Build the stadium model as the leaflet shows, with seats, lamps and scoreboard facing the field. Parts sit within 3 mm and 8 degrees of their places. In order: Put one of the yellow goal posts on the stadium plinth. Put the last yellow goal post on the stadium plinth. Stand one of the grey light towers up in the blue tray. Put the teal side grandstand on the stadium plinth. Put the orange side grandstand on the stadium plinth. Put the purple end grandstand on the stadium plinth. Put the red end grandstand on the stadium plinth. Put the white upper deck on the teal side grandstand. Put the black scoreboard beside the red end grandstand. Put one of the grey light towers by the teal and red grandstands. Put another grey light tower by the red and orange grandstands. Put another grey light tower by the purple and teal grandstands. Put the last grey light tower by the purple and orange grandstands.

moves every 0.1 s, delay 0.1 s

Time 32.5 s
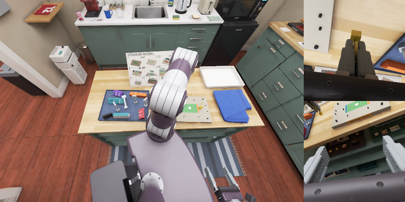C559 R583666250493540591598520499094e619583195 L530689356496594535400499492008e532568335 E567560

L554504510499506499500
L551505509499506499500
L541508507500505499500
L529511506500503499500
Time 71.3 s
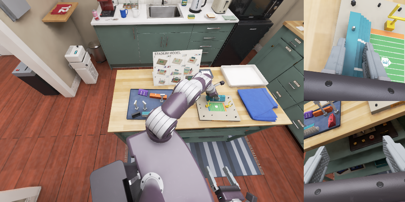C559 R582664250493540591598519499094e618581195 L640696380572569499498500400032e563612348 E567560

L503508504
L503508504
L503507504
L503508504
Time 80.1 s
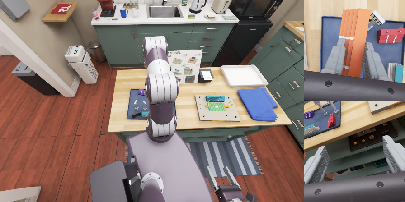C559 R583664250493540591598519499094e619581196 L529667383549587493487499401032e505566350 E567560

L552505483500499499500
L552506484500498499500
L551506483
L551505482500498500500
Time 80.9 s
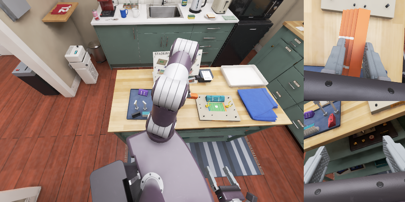C559 R583664250493540591598519499094e619581196 L573670367549587495491499400032e530564342 E567560

L552505483
L552505483500498500500
L553505483
L553505484500499499500
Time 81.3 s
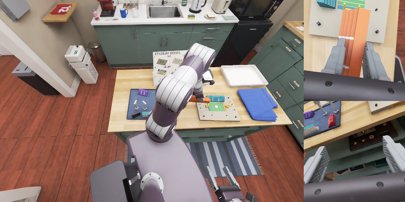C559 R583664250493540591598519499094e619581196 L594672359549587496494499400032e542566337 E567560

L553504484500498499500
L553504484
L554504483500498499500
L554506483
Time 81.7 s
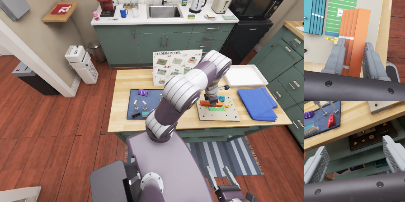C559 R582664250493540591598519499094e618581196 L615674351549587497496499400032e555569332 E567560

L554508484500499499500
L547517486500499499500
L535531491
L523539496501499499500
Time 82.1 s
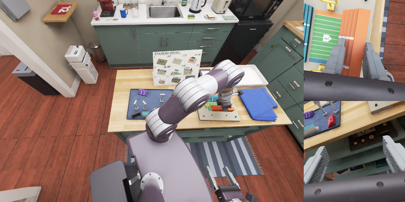C559 R582664250493540591598519499094e618581196 L635679344549587498497499400032e569576328 E567560

L511538500
L505527501
L502513502
hold
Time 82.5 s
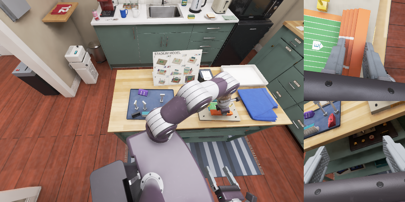C559 R582664250493540591598519499094e618581196 L638692342550587499498500400032e573590327 E567560

L503501503
hold
hold
L502503502
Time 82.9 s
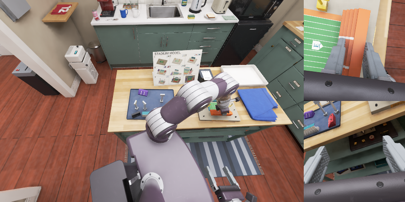C559 R582664250493540591598519499094e618581196 L639693343550587499498500400032e573590327 E567560

L502504500500500499500
L502505500500501498500
L503506501
L503508502
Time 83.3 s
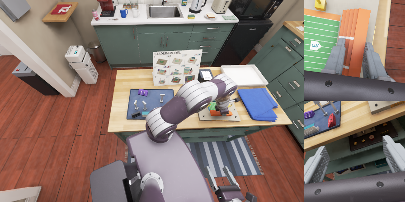C559 R582664250493540591598519499094e618581196 L638694342552586499497501400032e573592327 E567560

L503508502
L503507502
L502506502
L502507502
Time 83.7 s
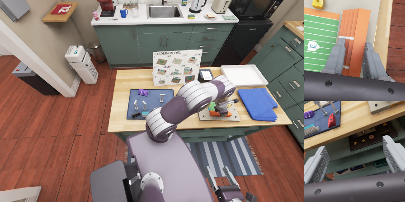C559 R582664250493540591598519499094e618581196 L639697342552586499497500400032e573594327 E567560

L502507502
L502508502
L502507502
L502508502
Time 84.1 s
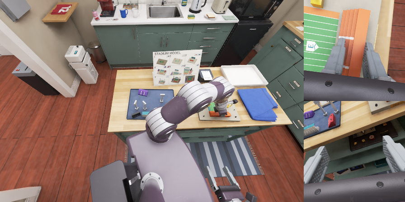C559 R582664251493540591598519499094e618581196 L639698342552586499497500400032e573596327 E567560

hold
L503502503
L502502502
hold
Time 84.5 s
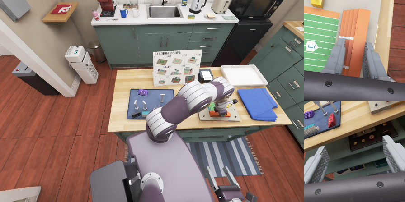C559 R583664251493540591598519499094e618581196 L639698342552585499497500400032e573597327 E567560

R500501503 L502502502
hold
hold
L502503502500500501539
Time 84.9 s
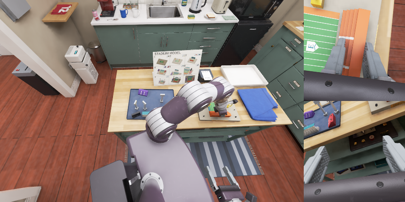C559 R582664251493540591598519499094e618581196 L639698342552585499497500400032e573597327 E567560

hold
L502502502
hold
L502500502
